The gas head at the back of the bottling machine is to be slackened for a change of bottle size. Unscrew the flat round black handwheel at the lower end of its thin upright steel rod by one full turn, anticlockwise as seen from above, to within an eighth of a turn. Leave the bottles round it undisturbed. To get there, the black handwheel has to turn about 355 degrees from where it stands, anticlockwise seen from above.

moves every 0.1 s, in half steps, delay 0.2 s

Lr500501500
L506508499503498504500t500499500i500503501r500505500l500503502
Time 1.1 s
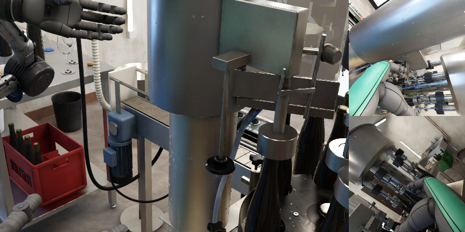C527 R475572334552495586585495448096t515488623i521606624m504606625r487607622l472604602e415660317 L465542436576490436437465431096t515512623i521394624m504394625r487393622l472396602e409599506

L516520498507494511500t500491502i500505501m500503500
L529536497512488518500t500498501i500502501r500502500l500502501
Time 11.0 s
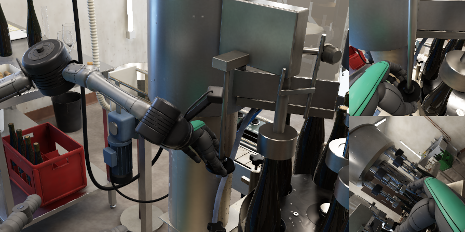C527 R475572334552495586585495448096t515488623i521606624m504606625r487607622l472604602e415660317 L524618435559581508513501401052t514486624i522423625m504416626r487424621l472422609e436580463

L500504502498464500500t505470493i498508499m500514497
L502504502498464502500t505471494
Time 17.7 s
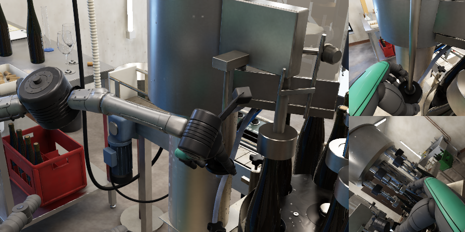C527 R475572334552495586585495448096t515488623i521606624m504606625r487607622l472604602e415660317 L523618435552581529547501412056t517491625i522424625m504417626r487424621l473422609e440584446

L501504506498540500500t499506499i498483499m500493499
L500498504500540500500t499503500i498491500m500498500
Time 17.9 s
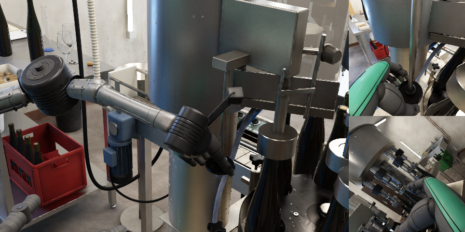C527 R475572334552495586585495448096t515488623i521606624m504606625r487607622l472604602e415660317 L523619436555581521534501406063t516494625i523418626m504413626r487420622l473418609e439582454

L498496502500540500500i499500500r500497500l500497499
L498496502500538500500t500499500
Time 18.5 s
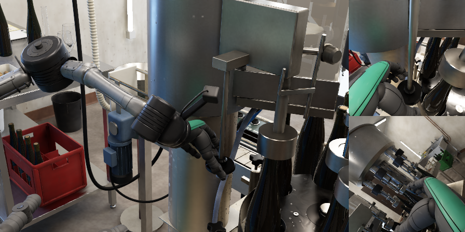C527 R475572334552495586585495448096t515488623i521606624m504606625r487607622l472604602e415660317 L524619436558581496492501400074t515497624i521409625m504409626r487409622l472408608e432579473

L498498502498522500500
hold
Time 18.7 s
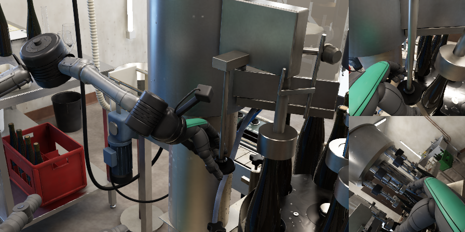C527 R475572334552495586585495448096t515488623i521606624m504606625r487607622l472604602e415660317 L524619436557581487477501403073t515497624i521409625m504409626r487409622l472407608e429580478

hold
hold
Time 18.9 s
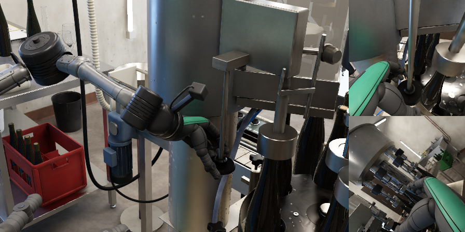C527 R475572335552495586585495448096t515488623i521606624m504606625r487607622l472604602e415660317 L523619436556581483471500404073t515497624i521409625m504409626r487409622l472407608e429580480

Lt500494500i500507500m500505499r500506500l500509501
Lt500488500i500512500m500511499r500511500l500514501
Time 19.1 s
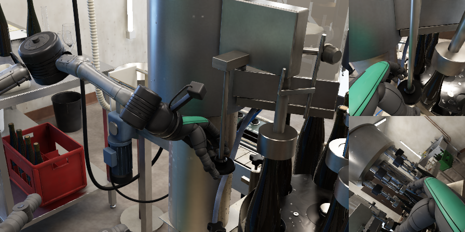C527 R475572334552495586585495448096t515488623i521606624m504606625r487607622l472604602e415660317 L523619436556581483471500404073t515497624i521409625m504409626r487409622l472407608e429580480

Lt500488500i500513500m500512500r500512500l500514501
Lt500489500i500511500m500512500r500511500l500505500
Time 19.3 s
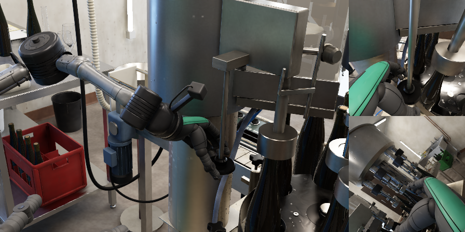C527 R475572334552495586585495448096t515488623i521606624m504606625r487607622l472604602e415660317 L524619436556581483471500404068t515495624i521412625m504412625r487412622l473413609e429580480

Lt500495500i500503500m501500500r500503500l500499500
Lt501482498i500508499m501502499
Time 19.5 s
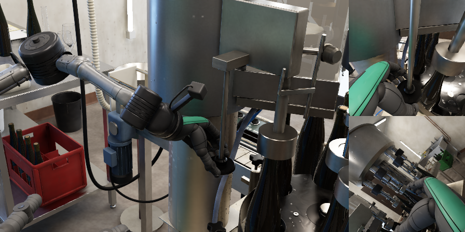C527 R475572335552495586585495448096t515488623i521606624m504606625r487607622l472604602e415660317 L524619436556581483471500404057t515490624i521418625m504418625r487420622l472422609e429580480

L500500498t502469494i500514498m501505498
Lt502467493i499517498m500508498
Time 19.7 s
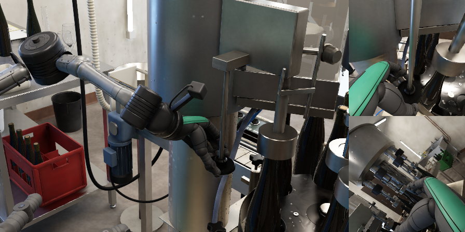C527 R475572335552495586585495448096t515488623i521606624m504606625r487607622l472604602e415660317 L524619436556581483471500404057t515490625i521418625m504418626r487423622l472420609e429580480

L500500500500492500500t503467492i499520497m500512498r500502500l500501500
L500500500500480500500i499521497m500513498r500503500l500503500
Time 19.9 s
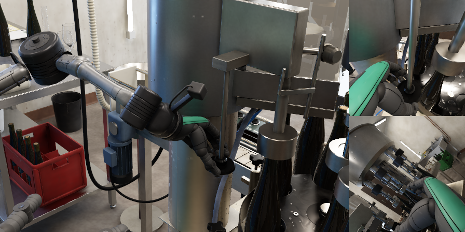C527 R475572334552495586585495448096t515488623i521606624m504606625r487607622l472604602e415660317 L523619436556581483471500404055t515487624i521418625m504417625r487422622l472420609e429580480

L500502500500470502500
L502502500500464502500t505468493i498515498m501515497r500505499
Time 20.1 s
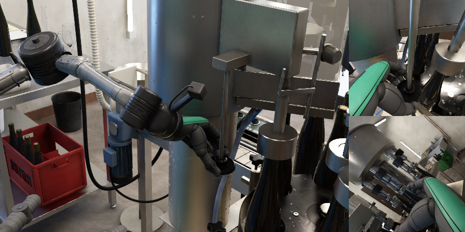C527 R475572334552495586585495448096t515488623i521606624m504606625r487607622l472604602e415660317 L523618436557581485475500403052t514486624i522422625m504416626r487422622l472420609e430579477

L502502500498462502500
L500504500498464500500
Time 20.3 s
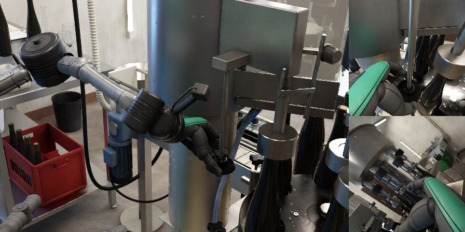C527 R475572334552495586585495448096t515488623i521606624m504606625r487607622l472604602e415660317 L524618436558581493486501401052t514486624i522422625m504416626r487423622l472422609e432579472

L500504500498464500500t505469493i499513498m500513497
L502504500498464502500t505470493i499512498
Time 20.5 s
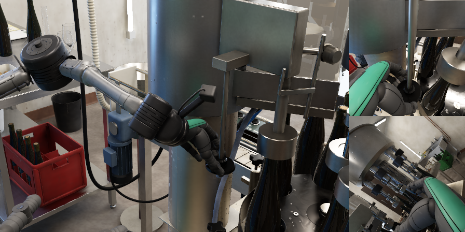C527 R475572334552495586585495448096t515488623i521606624m504606625r487607622l472604602e415660317 L524618436559581500500501400052t514486624i522423625m504417626r487424621l472422609e435579467

L502504500498464502500t504471494i498511498r501502500
L502504500498464502500t504472494m501512497
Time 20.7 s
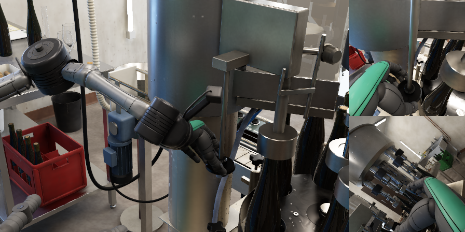C527 R475572334552495586585495448096t515488623i521606624m504606625r487607622l472604602e415660317 L524618435559580508513501401052t514487624i522423625m504417626r487425621l472422609e437580461

L502504502498464502500
L502504502498464500500
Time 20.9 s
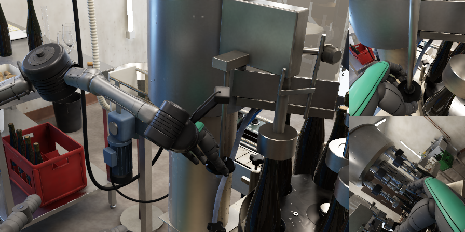C527 R475572334552495586585495448096t515488623i521606624m504606625r487607622l472604602e415660317 L524618435557581515525501403052t515487624i522423625m503417626r487425621l472422609e438581455

L502504502498464500500
L502504502498464500500
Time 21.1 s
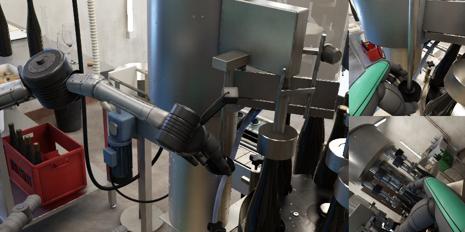C527 R475572334552495585585495448096t515488623i521606624m504606625r487607622l472604602e415660317 L524618435554581522537501407052t515487624i522423625m504417626r488425621l472422609e440583449

L500504502498472500500
L500504504498484500500
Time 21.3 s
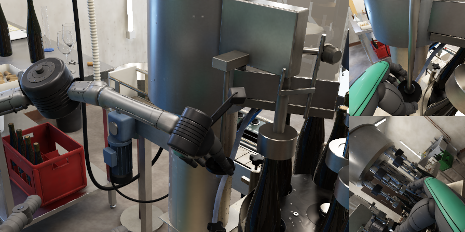C527 R475572334552495585585495448096t515488623i521606624m504606625r487607622l472604602e415660317 L524618435551581529549501413052t515487624i522423625m504417626r488425621l472422609e441586441

hold
hold
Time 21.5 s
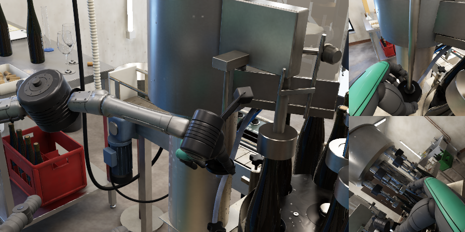C527 R475573334552495585585495448096t515488623i521606624m504606625r487607622l472604602e415660317 L524618435549581534556501417052t515487624i522423625m504417625r488425621l472422609e441588436

hold
L499504506498502500500t502485498i499505499m500506499r500501500
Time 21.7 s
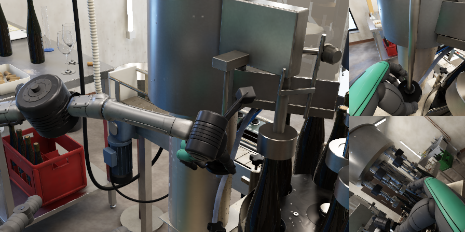C527 R475572334552495586585495448096t515488623i521606624m504606625r487607622l472604602e415660317 L524618435548580535557501418052t515487624i522423625m504418625r488425621l472422609e441588435

L499504506498504500500t500499500i500499500m500499500r500499500
L499504506498506500500t500501500l500499500
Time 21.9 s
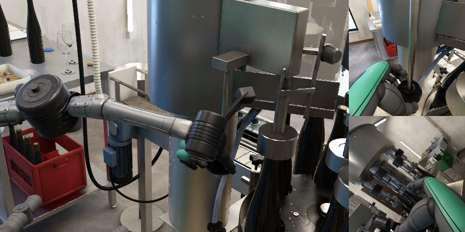C527 R475572334552495586585495448096t515488623i521606624m504606625r487607622l472604602e415660317 L524618435548580534557501418052t515488624i522423625m504418625r488425621l472422609e441588436

L499504506498508500500t500501500i500497500m500498500r500498500l500498500
L501504506498520500500t500501500m500497500r500497500l500497500
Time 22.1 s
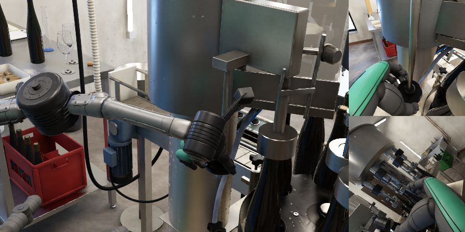C527 R475572334552495586585495448096t515488623i521606624m504606625r487607622l472604602e415660317 L524618435549580534555501417055t516490625i522424625m504417625r488425621l472422609e441587438

L501504506498532502500t499501500i500495501m500496500r500496500l500496500
L499504506498540502500t499507500i499488501m500492500r500488500l500489500
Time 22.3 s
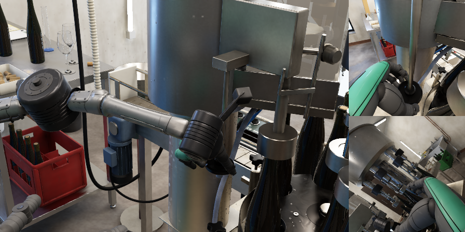C527 R475572334552495586585495448096t515488623i521606624m504606625r487607622l472604602e415660317 L524618436551580531550501414057t516491624i522423624m504416625r488424621l472421609e441586442

L499502506498540500500t499510499i499484500m500491500r500487500l500488499
L500500504498540500500t499507500i499486500m500495500r500489500
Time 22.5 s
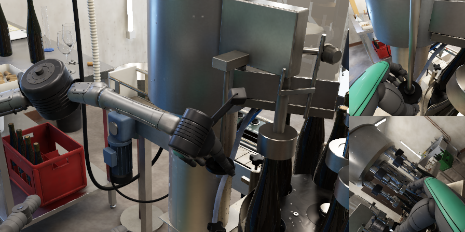C527 R475572334552495586585495448096t515488623i521606624m504606625r487607622l472604602e415660317 L524619436554581523538501407063t515493625i522418625m503412625r487420621l472416610e439583450

L498498502498540500500t500502500i500496500m501500500
L498498502500540500500t500498500i500502500
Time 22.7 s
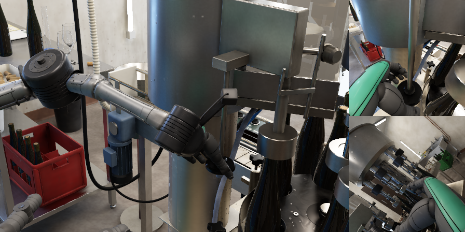C527 R475572335552495586585495448096t515488623i521606624m504606625r487607622l472604602e415660317 L524619436557581515524501403077t515499624i521407625m503407625r487410621l472408608e438581458

L500496504500538500500
L500498504500538502500m500501500
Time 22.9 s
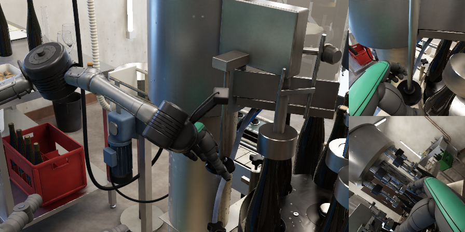C527 R475572334552495586585495448096t515488623i521606624m504606625r487607622l472604602e415660317 L524619436559581506509500400076t515499624i521407625m504408625r487409621l472408608e436580465

L500500504500538500500
L500500504500538500500e474496551
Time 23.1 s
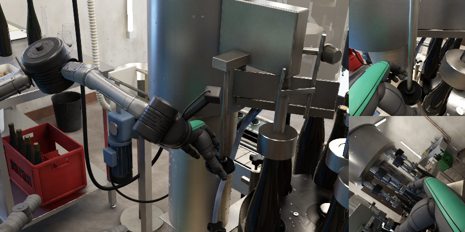C527 R475572334552495586585495448096t515488623i521606624m504606625r487607622l472604602e415660317 L524619436559581498495500400074t515497624i521409625m504409625r487409621l472408608e433579470

L501500504500536500500
L500498502500524500500
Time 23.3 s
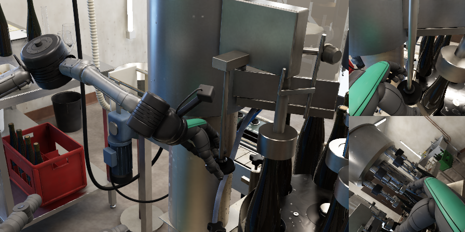C527 R475572334552495586585495448096t515488623i521606624m504606625r487607622l472604602e415660317 L524619436558581489481501402073t515497624i521409625m504409625r487409621l472408608e431579476

hold
L500498500
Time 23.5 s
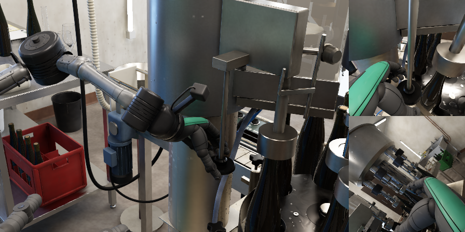C527 R475572335552495586585495448096t515488623i521606624m504606625r487607622l472604602e415660317 L524619436556581484471501404073t515497624i521409625m504409625r487409621l472408608e429579479

hold
hold
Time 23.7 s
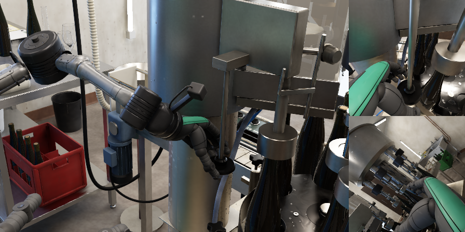C527 R475572334552495586585495448096t515488623i521606624m504606625r487607622l472604602e415660317 L524619436556581483471501404073t515497624i521409625m504409625r487409621l472408608e429579480

hold
Lt500493500i500507500m500505500r500506500l500505501
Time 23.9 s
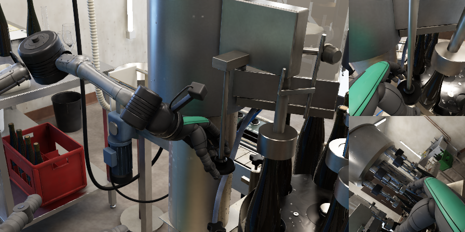C527 R475572334552495586585495448096t515488623i521606624m504606625r487607622l472604602e415660317 L524619436556581483471501404073t515497624i521409625m504409625r487409621l472408608e429579480

Lt500488500i500512500m500511500r500511500l500511501
Lt500487500i500513500m500512500r500512500l500512501
Lt500488500i500511500m500512500r500512500l500510500
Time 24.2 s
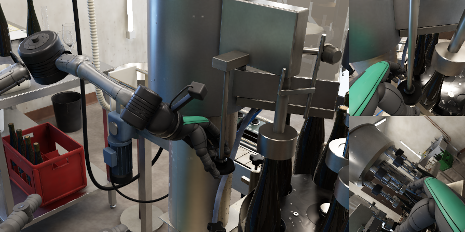C527 R475572334552495586585495448096t515488623i521606624m504606625r487607622l472604602e415660317 L524619436556581483471501404063t515492624i521415625m504414626r487414622l472413609e429579480

Lt501493500i500503500m500500499r500503500l500501500
Lt501479498i499508500m500503499
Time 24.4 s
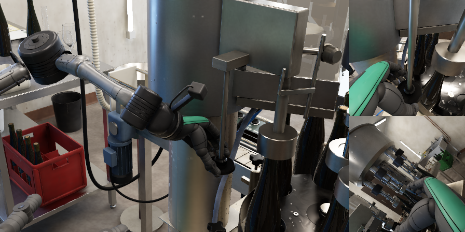C527 R475572334552495586585495448096t515488623i521606624m504606625r487607622l472604602e415660317 L524619436556581483471501404056t515490624i521419625m504418626r487421622l472420609e429579480

Lt502467493i499514498m500506498
Lt502467493i499516498m500508498
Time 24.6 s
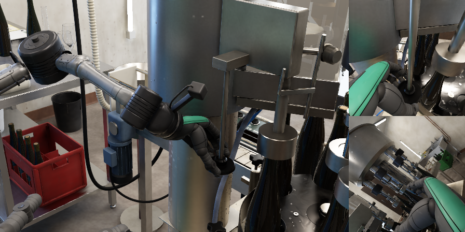C527 R475572334552495586585495448096t515488623i521606624m504606625r487607622l472604602e415660317 L524619436556581483471501404056t515489624i521419625m504417625r487422622l472420609e429579480

L500502502500492500500t503467492i499520497m500512498r500502500l500502500
L500504502498478502500t503467492m501517497r500505500l500505500
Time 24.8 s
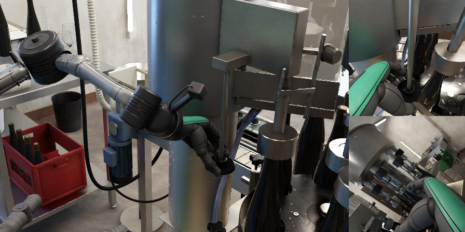C527 R475572334552495586585495448096t515488623i521606624m504606625r487607622l472604602e415660317 L523618435557581484471501404052t515485624i522422625m503415626r487421622l472419609e429579479

L500504502498468502500r500506500
L500504500498464502500r500505499
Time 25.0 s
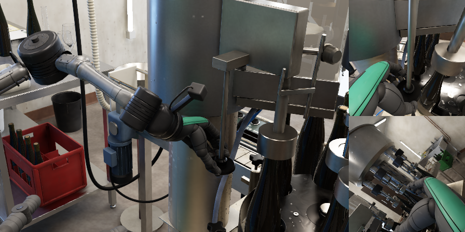C527 R475572334552495586585495448096t515488623i521606624m504606625r487607622l472604602e415660317 L524618435558581487477501403051t515485624i522422625m503416626r487422622l472421609e430579477

L500504500500464502500
L502504500500464502500t502468492i498514497m501514497
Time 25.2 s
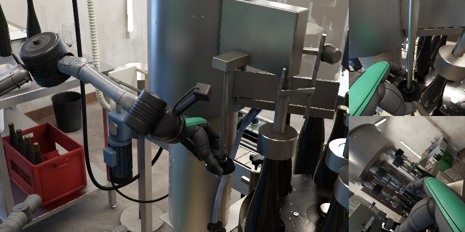C527 R475572334552495586585495448096t515488623i521606624m504606625r487607622l472604602e415660317 L524618436559581494490500401051t515486625i522423625m504417626r487424622l472424609e432579472

L500504500498464500500t502469493i498513498
L500504500498462500500t502470493m501513497
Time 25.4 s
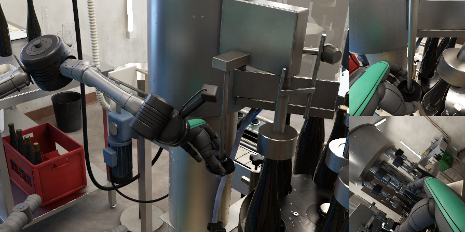C527 R475572334552495586585495448096t515488623i521606624m504606625r487607622l472604602e415660317 L524618436559581502502501400051t515486625i522423625m504417626r487424621l472424609e434579467

L502504500500462502500t502471494i498512498r501502500
L502504500500464502500
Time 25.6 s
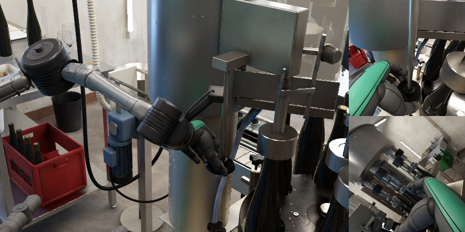C527 R475572334552495586585495448096t515488623i521606624m504606625r487607622l472604602e415660317 L524618435559581509516500401051t515486625i522423625m504417626r487424621l472424609e436580461

L500504502498464500500t502472494
L500504502498464500500
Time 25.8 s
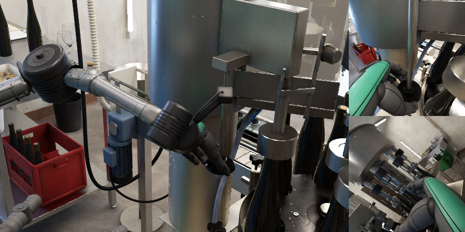C527 R475572334552495585585495448096t515488623i521606624m504606625r487607622l472604602e415660317 L524618435556581517528501404052t515486625i522423625m504417626r487424621l472424609e438581455

L502504502500464500500i498511498m501512498
L502506502500464500500
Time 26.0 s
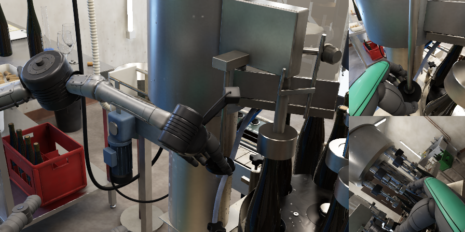C527 R475572334552495585585495448096t515488623i521606624m504606625r487607622l472604602e415660317 L524618435554581524540500408052t515487625i522423625m504417626r488424621l472424609e440583449

L500504502498470500500
hold
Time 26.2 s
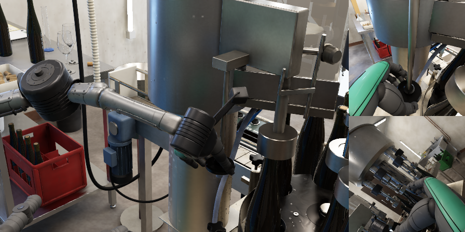C527 R475572334552495585585495448096t515488623i521606624m504606625r487607622l472604602e415660317 L524618435551580531551501414052t515487625i522424625m504417626r488424621l472424609e441586441

hold
hold
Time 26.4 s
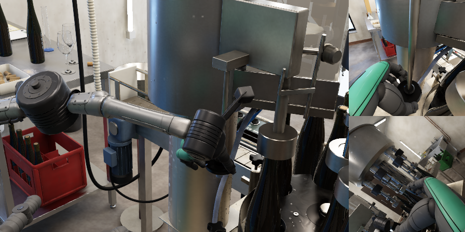C527 R475573334552495586585495448096t515488623i521606624m504606625r487607622l472604602e415660317 L524618435549581534557500418052t515487625i522424625m504417626r488424621l472424609e441588436

Lt501478497i498508499m501509499
L498504504500502502500t500492500i499503500m500503500r500501500
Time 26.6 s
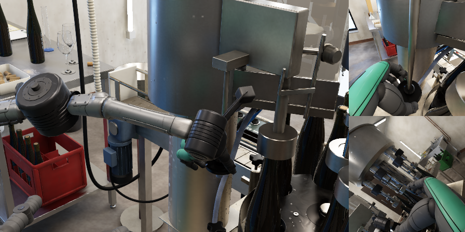C527 R475572334552495586585495448096t515488623i521606624m504606625r487607622l472604602e415660317 L524618435549580534557500418052t515487625i522424625m504417626r488424621l472424609e441588436

L498504504500504502500t500501500i500499500m500499500r500499500l500499500
L500504504498508500500i500498500m500498500r500498500l500498500
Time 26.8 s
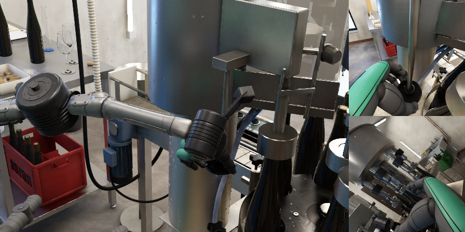C527 R475572334552495586585495448096t515488623i521606624m504606625r487607622l472604602e415660317 L524618435549581534556501417053t515488625i522424625m504417626r488424621l472424609e441588436

L499504506498520500500t500501500i500496500m500497500r500497500l500497500
L499504506498534500500t499501500m500497500r500496500l500497500
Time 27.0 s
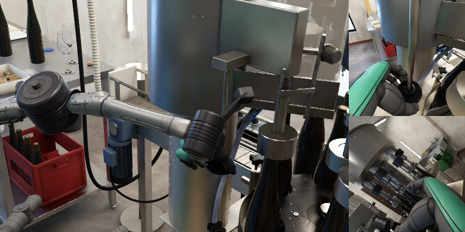C527 R475572334552495586585495448096t515488623i521606624m504606625r487607622l472604602e415660317 L524618435549581533554501416055t516490625i522424625m504416626r488424621l472423609e441587439

L499504508498540500500t499505499i500491500m500495499r500492500l500493500
L499504506498540502500t499510499i499484500m500490499r500487500l501490500
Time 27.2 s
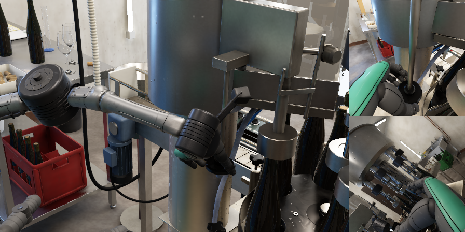C527 R475572334552495586585495448096t515488623i521606624m504606625r487607622l472604602e415660317 L524618436553580527544501410057t516491625i522422625m504414626r488422621l472421609e440584446

L500502504498540502500t500508500i498484500m500493500l501491499
L500498502500540500500t500504500i499492500m500497500
